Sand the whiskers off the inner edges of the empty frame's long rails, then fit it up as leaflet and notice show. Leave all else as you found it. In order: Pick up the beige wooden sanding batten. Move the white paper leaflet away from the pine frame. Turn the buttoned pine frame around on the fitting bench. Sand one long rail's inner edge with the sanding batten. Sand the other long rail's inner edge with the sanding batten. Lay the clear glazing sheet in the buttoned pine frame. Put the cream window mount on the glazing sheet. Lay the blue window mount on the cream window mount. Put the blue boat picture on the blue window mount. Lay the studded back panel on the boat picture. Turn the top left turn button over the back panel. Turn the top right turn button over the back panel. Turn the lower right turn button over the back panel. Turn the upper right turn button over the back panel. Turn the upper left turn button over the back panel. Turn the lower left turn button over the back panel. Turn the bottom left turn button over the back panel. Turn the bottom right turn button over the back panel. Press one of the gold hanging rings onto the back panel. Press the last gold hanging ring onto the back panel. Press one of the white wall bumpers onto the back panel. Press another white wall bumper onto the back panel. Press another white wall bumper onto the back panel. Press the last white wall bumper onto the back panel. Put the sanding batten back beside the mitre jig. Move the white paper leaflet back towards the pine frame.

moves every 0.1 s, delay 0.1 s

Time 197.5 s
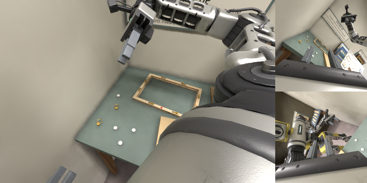C546 R492543314469539414457575550023e575534332 L453598267538500593577445469049e475598158 E453546

R536514517503515507500
R548519524503520510500
R555520528504523512500
R557521529505524511500e537476445
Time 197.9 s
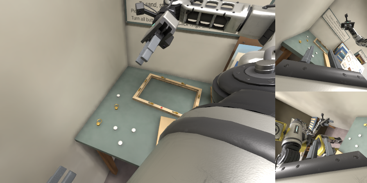C546 R508550323444537426462568563023e595523313 L453598268538500593577445468049e475598158 E453546

R559521529506523509500
R561520528506521506500
R563519526506518498500
R566518523506514489500
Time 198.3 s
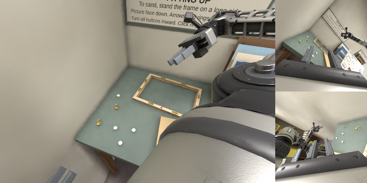C546 R531558334421534450477559577023e603518298 L453598268538500593577445468049e475598158 E453546

R569516520505510480500
R571514518504508474500
R573514517504507470500
R574513517504506469500
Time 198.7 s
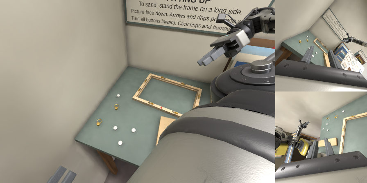C546 R565565343427561469510554584023e604510291 L453598268538500593577445468049e475598158 E453546

R574512516504504470500
R574511512504503471500
R572510505503500474500
R570509498503497477500
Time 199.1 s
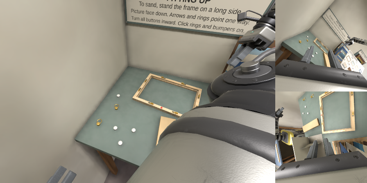C546 R597570348458588477535539585023e602506293 L453598267538500593577445468049e475598158 E453546

R567508491502494481500
R563506486501492484500
R550505486500492488500
R534503491500494491500
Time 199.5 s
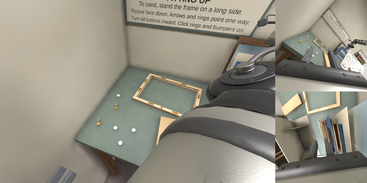C546 R622573344481595477537528589023e601505293 L453598268538500593577445468049e475598158 E453546

R517502496500496495500
hold
hold
hold
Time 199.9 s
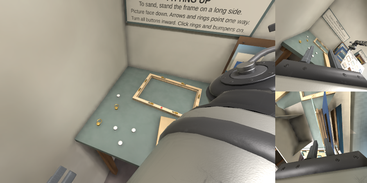C546 R631573341490597476533526591023e601506293 L453598268538500593577445468049e475598158 E453546

hold
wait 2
R499500501
hold
hold
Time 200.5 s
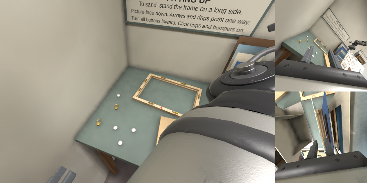C546 R631574342490597476533526591023e601506293 L453598268538500593577445468049e475598158 E453546

hold
R500505499
R500510498
R499517497
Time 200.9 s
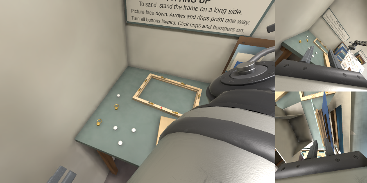C546 R631575341490597476533525591023e601506293 L453598268538500593577445468049e475598158 E453546

R498521495
R498519496
R499514497500501500497
hold
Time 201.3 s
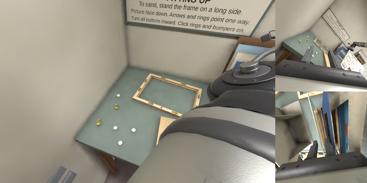C546 R630583340490597476534526591022e602508292 L453598268538500593577445468049e475598158 E453546

R500502500500500500493
hold
R500500500500500500494
hold
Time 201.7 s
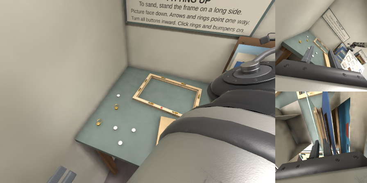C546 R630584340490597476534526590004e603508293 L453598268538500593577445468049e475598158 E453546

R500500500500500500495
hold
hold
R500496500501500499500
R499492500
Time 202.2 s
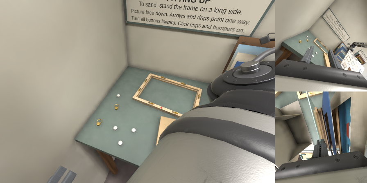C546 R630584339490597476534526590001e603508293 L453598268538500593577445468049e475598158 E453546

R491487501502500499500
R480486505
R463490512501500499500e497489496
R448496519
